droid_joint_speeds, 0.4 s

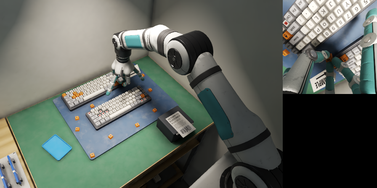R joints 7 59 64 0 57 -1, 742 -80 76, 0 0 -100, 99 -11 0, 10, tips 0 -14 147, 102 -33 139, 7 10 146, -8 11 147, -95 -31 143. Torso joints 763. Base. Camera 107 382 895, 48 -45 -75, -63 -77 5

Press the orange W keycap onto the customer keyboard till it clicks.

[-0.40, -0.24, 0.46, -0.02, -0.21, -0.32, 1.00, 0.000, 0.000, 0.000, 0.000, 0.000, 0.000, 0.002, 0.002, 0.000, 0.000, 0.000, 0.000, -0.003, -0.002, -0.004, 0.000, 0.000, 0.000, 0.000]
